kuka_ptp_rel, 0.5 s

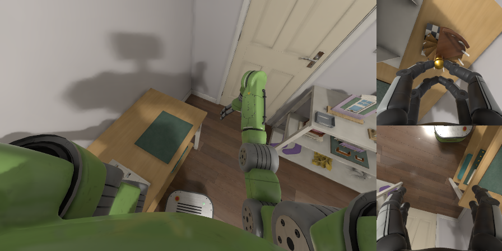R joints -2 6 71 34 123 144 36, 568 -177 277, 0 0 -100, 0 100 0, 126, tips 18 -74 147, 18 74 147, -18 74 147, -18 -74 147. L joints 93 -5 71 40 134 134 -42, 77 662 226, 6 2 -100, -16 99 1, 14, tips 19 14 146, 18 -16 146, -18 -6 145, -18 3 146. Torso joints 839. Base. Camera 100 15 871, 53 9 -85, 17 -99 0

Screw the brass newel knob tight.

R: PTP_REL {A1 -0.04, A2 -0.13, A3 0.15, A4 0.04, A5 -0.07, A6 0.07, A7 -0.02}
L: PTP_REL {A1 0.13, A2 -1.91, A3 10.33, A4 -13.46, A5 -0.41, A6 -2.22, A7 -60.64}
L: GRIP(0.0)
